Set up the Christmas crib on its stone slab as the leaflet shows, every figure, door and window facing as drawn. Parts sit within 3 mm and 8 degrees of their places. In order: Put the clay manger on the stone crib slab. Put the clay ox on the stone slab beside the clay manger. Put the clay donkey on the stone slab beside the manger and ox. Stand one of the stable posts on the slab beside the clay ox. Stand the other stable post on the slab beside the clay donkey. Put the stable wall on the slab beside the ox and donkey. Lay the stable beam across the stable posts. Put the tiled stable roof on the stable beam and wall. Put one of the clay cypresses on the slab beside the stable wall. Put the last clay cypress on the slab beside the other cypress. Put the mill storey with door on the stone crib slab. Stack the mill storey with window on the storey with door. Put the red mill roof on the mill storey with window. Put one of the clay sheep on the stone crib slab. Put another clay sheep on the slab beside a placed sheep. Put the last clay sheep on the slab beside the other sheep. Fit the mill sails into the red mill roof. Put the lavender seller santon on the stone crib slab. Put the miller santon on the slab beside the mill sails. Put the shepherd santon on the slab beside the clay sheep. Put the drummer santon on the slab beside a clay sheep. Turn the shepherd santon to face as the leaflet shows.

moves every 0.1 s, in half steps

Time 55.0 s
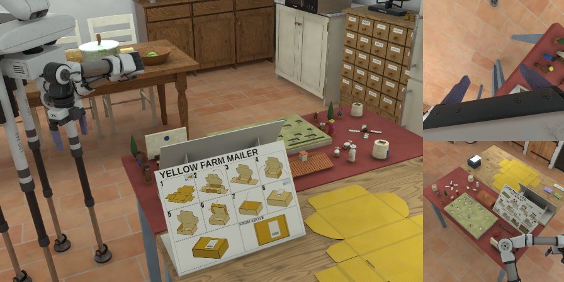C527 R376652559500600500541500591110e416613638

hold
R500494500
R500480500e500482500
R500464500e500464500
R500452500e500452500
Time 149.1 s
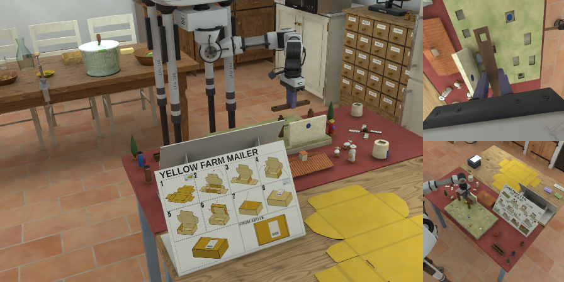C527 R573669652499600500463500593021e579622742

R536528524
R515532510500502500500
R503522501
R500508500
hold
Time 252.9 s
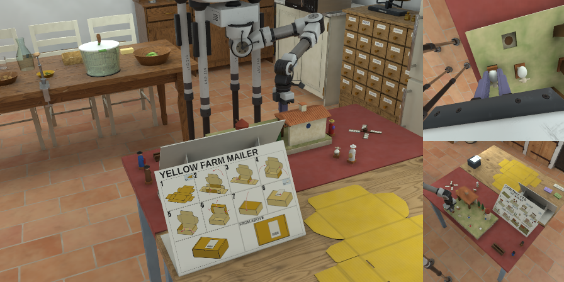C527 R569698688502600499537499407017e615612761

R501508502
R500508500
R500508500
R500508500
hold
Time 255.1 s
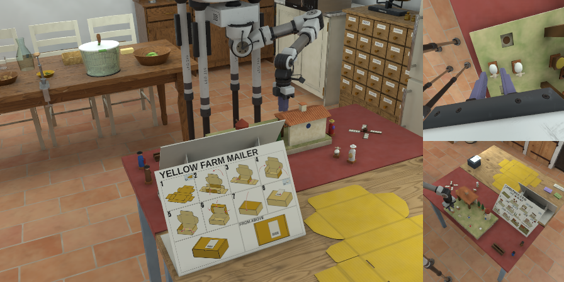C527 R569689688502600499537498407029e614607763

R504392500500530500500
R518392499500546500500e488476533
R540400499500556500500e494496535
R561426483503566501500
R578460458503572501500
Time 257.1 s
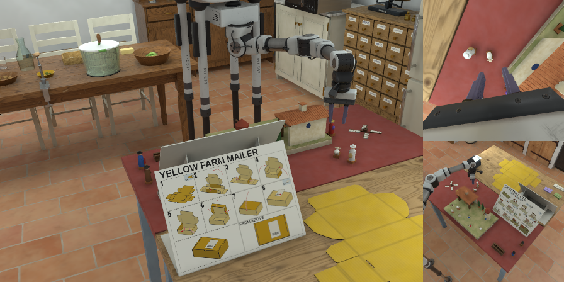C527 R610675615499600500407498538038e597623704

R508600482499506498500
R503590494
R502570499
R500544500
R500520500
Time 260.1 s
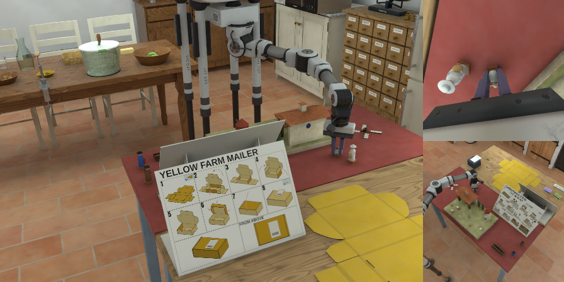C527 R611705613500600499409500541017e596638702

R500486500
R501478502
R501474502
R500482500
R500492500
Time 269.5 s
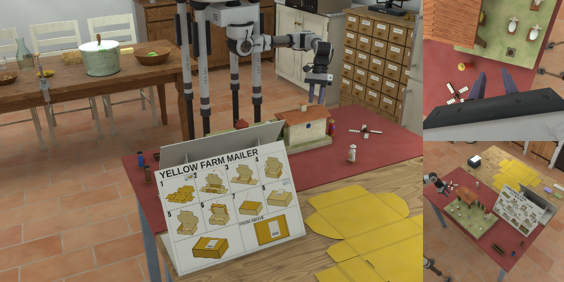C527 R606680682484593467425510565034e612638791

R605510475486476517500
R604510469488478516500
R602510461488480516500
R601510455488482516500
R599512451489484513500
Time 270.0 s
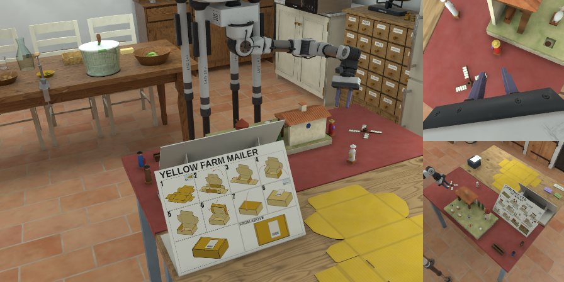C527 R633682674477585453413504549034e613646784

R597516452492486511500
R588528457495490507500
R572542466497494504500
R550552475
R525552487
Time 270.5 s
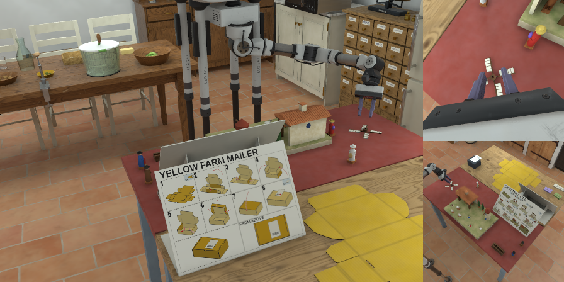C527 R654691664475581447409499542034e615649767

R508540494
hold
hold
hold
hold
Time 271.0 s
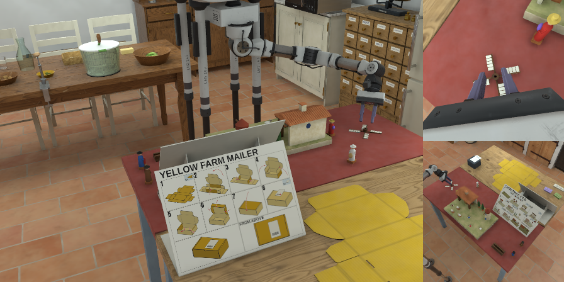C527 R655696663476582448409500542034e615651766

hold
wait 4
R500518500
R499534498
R499540498
R500532500
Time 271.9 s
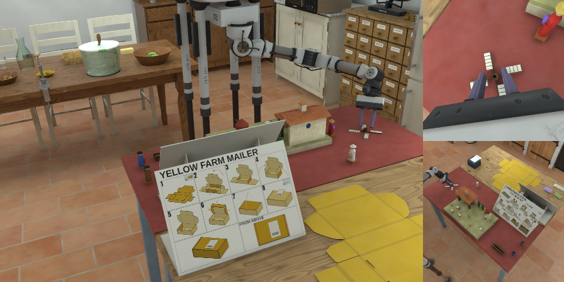C527 R655702663476582448409500542034e614654765

R500526500
R500520500
R500512500
hold
hold
R500500500500500500466
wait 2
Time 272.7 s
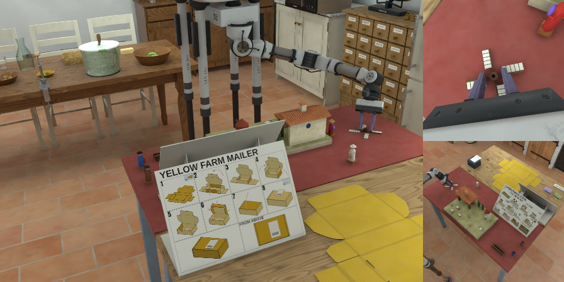C527 R655706663476582447409500542034e614656765

hold
hold
hold
hold
hold
R500494500
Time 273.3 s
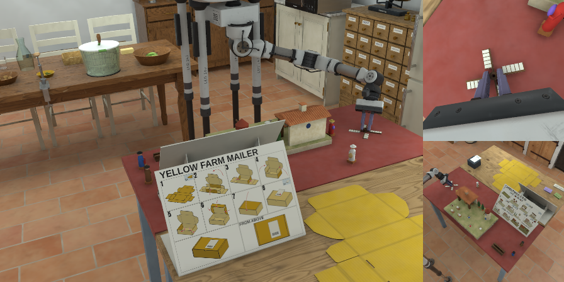C527 R655706663476582447409500542017e614656765

R500486500
R500476500
R500468500
R500470500
R500484500
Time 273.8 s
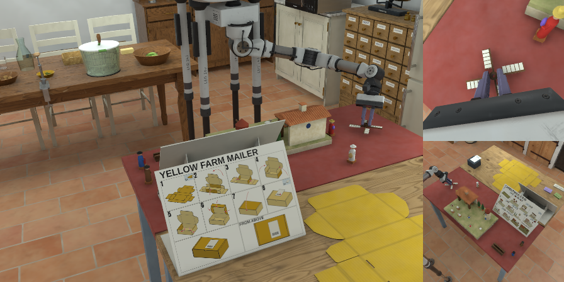C527 R655699663476582447409500542017e614653766

hold
hold
R500478500
R501452502
R503426501
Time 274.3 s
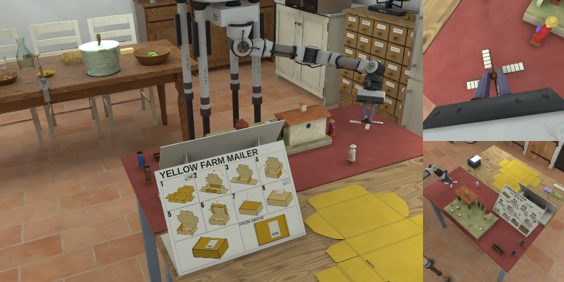C527 R655693663476582448409500542017e615651766

R503410501
R500398500
R500390500498500501500
R500386500
R500386500
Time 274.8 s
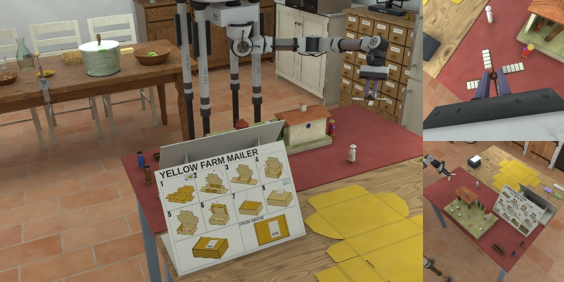C527 R655665663476581447409500542017e617637766

R497388499498502496500
R492390498498508492500
R464404492494516485500
R435424485490522478500
R413454481489526472500
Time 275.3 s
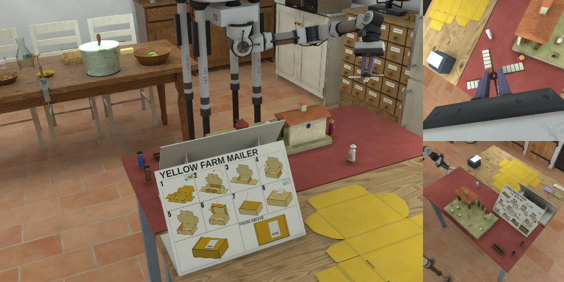C527 R645641661480582446416514552017e617625767

R398478480488530470500
R392498476489534467500
R392510476488538465500
R392516476488540461500
R392518476489540458500
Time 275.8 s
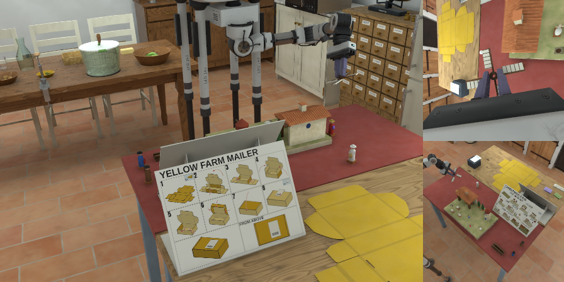C527 R617642655489581442446544572017e616626773

R392518476492542456500
R392516476491542455500
R394516475493542454500
R395516477494544451500
R393518478496544450500
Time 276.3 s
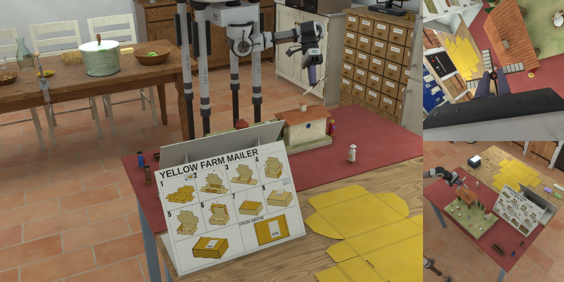C527 R589646649501579439500561579017e616623769

R391518479497544452500
R391518479499542453500
R394518480501542452500
R393520483503540451500
R393520483504538452500
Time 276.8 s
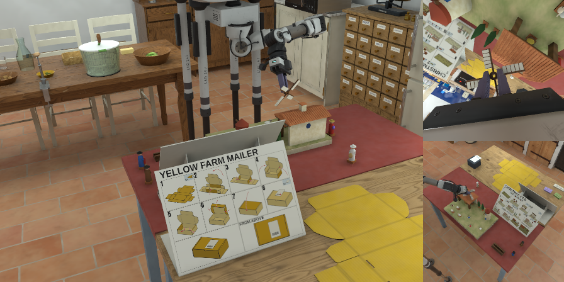C527 R561651644513576437554548569017e614610752

R392520485503536455500
R391522488504536457500e457458387
R392526492505534459500e452488376
R392528494506530460500e443494372
R394532500506526465500e435506374
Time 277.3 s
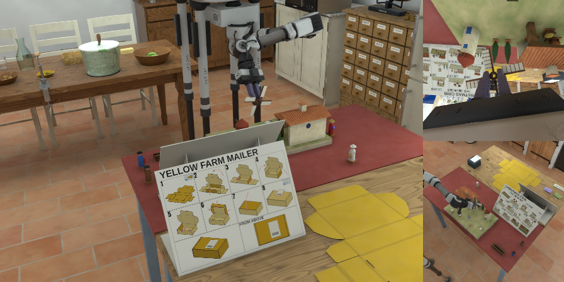C527 R533658642522572434586518549017e603602721

R397536508507524467500e428516380
R402546516506520474500e421516391
R412552518506514481500e418510406
R437548497503508489500
R465540473
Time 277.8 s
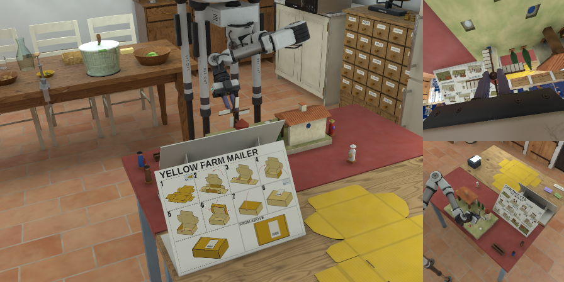C527 R511670643527571434593500537017e583605695

R491526462
R506514465
R507504480
R503502494
hold
hold
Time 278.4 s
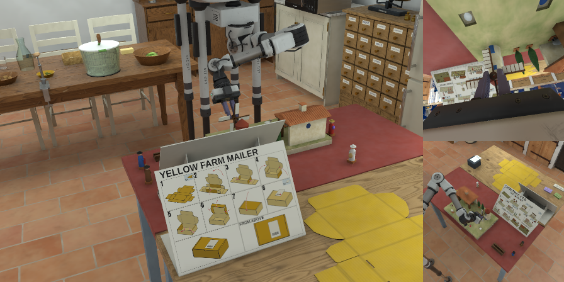C527 R512673637526571434593500537017e582607693

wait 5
R503498494
R508498489499498498500
R508498489
R504500491
R503502494
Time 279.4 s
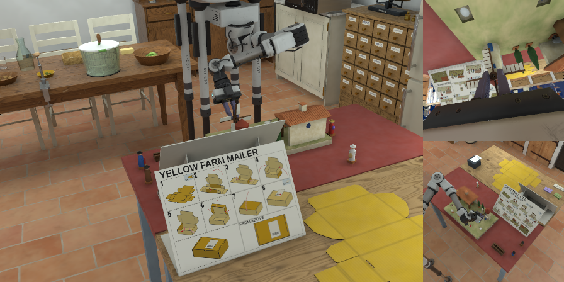C527 R513672635527570434592500538017e582607693

R503502494
R504502491
R503502489
R505502488
R505502488
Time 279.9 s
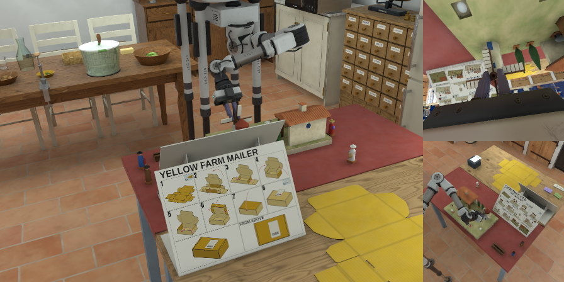C527 R514673633527570434593500538017e582607693

R505502488
R503502489
R503504489
R506504490
R503502494
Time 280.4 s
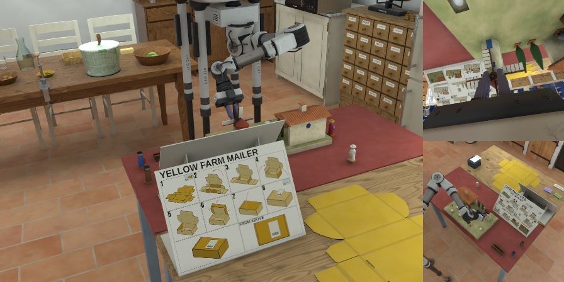C527 R515674630527570434593500538017e582608693

hold
hold
hold
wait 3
R500500500500500500510
R500500500500500500508
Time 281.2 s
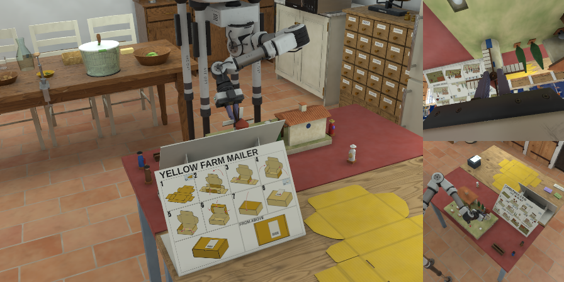C527 R515674630527570434593500538017e582608693

hold
hold
R497498506
R493496520
R488494533
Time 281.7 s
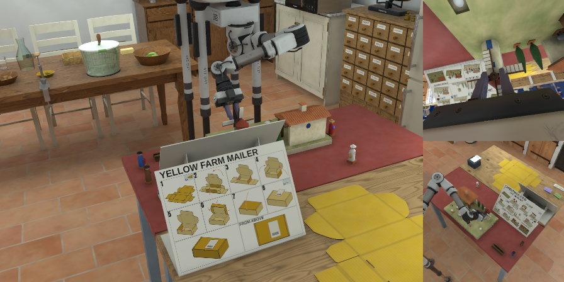C527 R514673632527570434593500538025e582608693

R483492543
R483492536e495500496
R492496518
hold
hold
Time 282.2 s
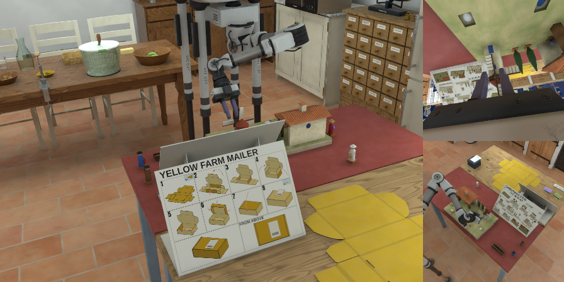C527 R512672638527570434593500538025e582607693

hold
R501478502498496505521
R505456504498488513500
R522438511496472527500
R541436521494458540500
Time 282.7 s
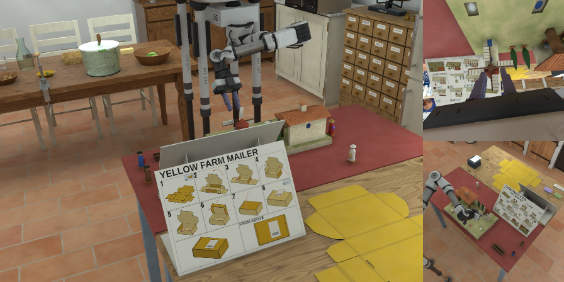C527 R515662640526573437585513550037e585605696

R559448530492448548500
R566464535492442552500e567540562
R566478535492440552500
R565488533493438551500
R564494534494436548500
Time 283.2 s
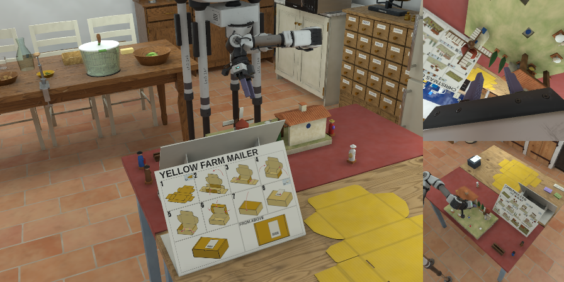C527 R532655649522580444534547581046e601615712

R561494533495436546500
R557496531495436546500e533508566
R555496530496434543500e533504566
R553494531498432542500
R553496531498432542500
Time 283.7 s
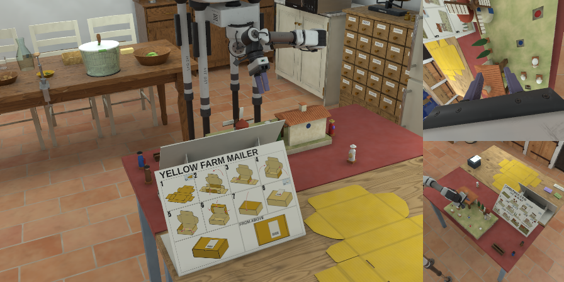C527 R546654657519587454463550578046e611621728

R555498527497432540500e521506564
R554496528498430538500e516488564
R553496526499430537500
R551498523499430537500
R554498521500428534500
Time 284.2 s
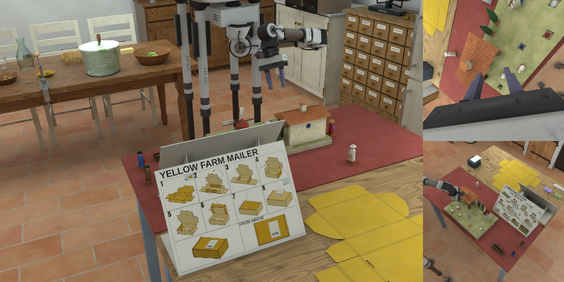C527 R560653664514592463411528535046e615624744

R554498521501426531500
R553498519503426530500e504476550
R554500516502426529500e502470551
R558500514503426526500
R559500512504426525500
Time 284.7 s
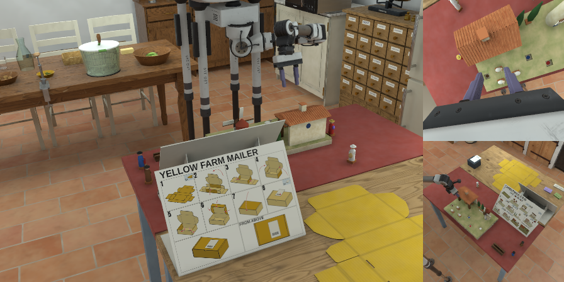C527 R575653668511596474405503470046e617622755

R559500509504424525500
R560502506505424522500
R562504501506424520500
R562506496506422520500
R562506489507422517500
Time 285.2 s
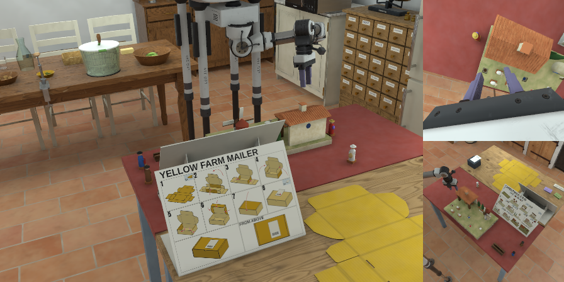C527 R591653669506599485448490415046e617621760

R564508484508422514500
R567512477507422512500e499498478
R570520474508422511500
R571532471510422510500
R569546472509424509500
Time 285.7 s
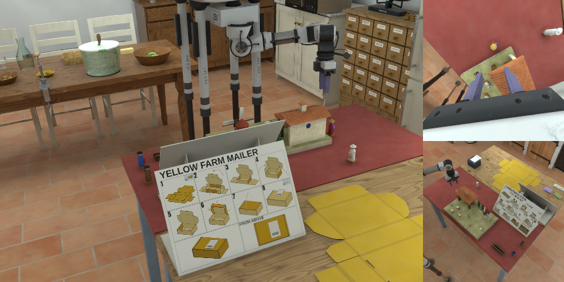C527 R609659662502600496517496402046e616620753

R559570475507436505500
R544592481505454502500
R524600489504476500500
R509594495
R502578499
